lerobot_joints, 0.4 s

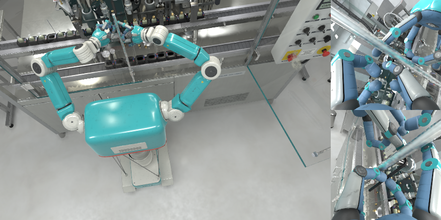R joints -24 138 80 103 -35 37 -89, 366 -77 1351, 47 82 -31, 87 -50 -1, 1, tips 0 -7 110, 80 0 120, 0 7 112, -80 0 120. L joints 125 45 -43 105 -112 77 -34, 375 -39 1401, 75 -63 -18, -65 -75 -10, 6, tips 0 0 123, 19 0 91, 0 -20 91, -19 0 91. Torso joints 358. Camera -507 -191 2317, 40 -3 -92, -16 -99 -4
{"right_j1.pos": -24.2, "right_j2.pos": 137.9, "right_j3.pos": 79.7, "right_j4.pos": 103.4, "right_j5.pos": -35.3, "right_j6.pos": 36.6, "right_j7.pos": -89.2, "right_grip.pos": 1, "right_thumb_x.pos": 0.0, "right_thumb_y.pos": -7.4, "right_thumb_z.pos": 110.3, "right_index_x.pos": 79.9, "right_index_y.pos": 0.0, "right_index_z.pos": 119.6, "right_middle_x.pos": 0.0, "right_middle_y.pos": 7.5, "right_middle_z.pos": 111.5, "right_ring_x.pos": -79.6, "right_ring_y.pos": 0.0, "right_ring_z.pos": 120.0, "left_j1.pos": 125.0, "left_j2.pos": 44.5, "left_j3.pos": -42.7, "left_j4.pos": 104.8, "left_j5.pos": -111.7, "left_j6.pos": 77.1, "left_j7.pos": -33.9, "left_grip.pos": 5, "left_thumb_x.pos": 0.0, "left_thumb_y.pos": 0.1, "left_thumb_z.pos": 123.0, "left_index_x.pos": 19.4, "left_index_y.pos": 0.0, "left_index_z.pos": 90.9, "left_middle_x.pos": 0.0, "left_middle_y.pos": -19.7, "left_middle_z.pos": 91.3, "left_ring_x.pos": -19.4, "left_ring_y.pos": 0.0, "left_ring_z.pos": 90.9, "t1.pos": 357.8}

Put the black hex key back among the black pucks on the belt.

{"right_j1.pos": -24.2, "right_j2.pos": 137.9, "right_j3.pos": 79.7, "right_j4.pos": 103.3, "right_j5.pos": -35.3, "right_j6.pos": 36.6, "right_j7.pos": -89.2, "right_grip.pos": 5, "right_thumb_x.pos": 0.0, "right_thumb_y.pos": -9.4, "right_thumb_z.pos": 110.2, "right_index_x.pos": 89.6, "right_index_y.pos": 0.0, "right_index_z.pos": 113.7, "right_middle_x.pos": 0.0, "right_middle_y.pos": 10.6, "right_middle_z.pos": 111.4, "right_ring_x.pos": -89.1, "right_ring_y.pos": 0.0, "right_ring_z.pos": 114.0, "left_j1.pos": 125.0, "left_j2.pos": 44.5, "left_j3.pos": -42.7, "left_j4.pos": 104.8, "left_j5.pos": -111.7, "left_j6.pos": 77.1, "left_j7.pos": -33.9, "left_grip.pos": 5, "left_thumb_x.pos": 0.0, "left_thumb_y.pos": 0.3, "left_thumb_z.pos": 123.1, "left_index_x.pos": 19.8, "left_index_y.pos": 0.0, "left_index_z.pos": 91.3, "left_middle_x.pos": 0.0, "left_middle_y.pos": -19.8, "left_middle_z.pos": 91.2, "left_ring_x.pos": -19.8, "left_ring_y.pos": 0.0, "left_ring_z.pos": 91.3, "t1.pos": 357.8}
